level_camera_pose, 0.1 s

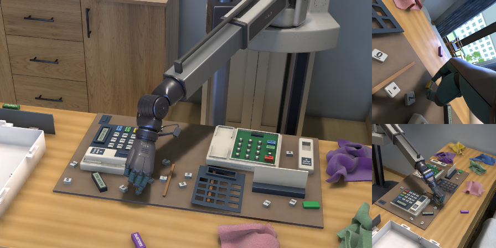R -104 993 1202, -26 97 0, 2 0 -100, 6, tips 15 28 121, 15 64 122, 7 33 77, -8 29 69, -16 30 60. Base. Camera 1025, 2 54 84, 100 -3 0
R474748551474597500502500400006t500500500i500500500m500500500r500500500l500500500 B500500500

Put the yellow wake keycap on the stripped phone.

R479741551474597498507500400000t501510497i501491498m500499496r500499496l500501498
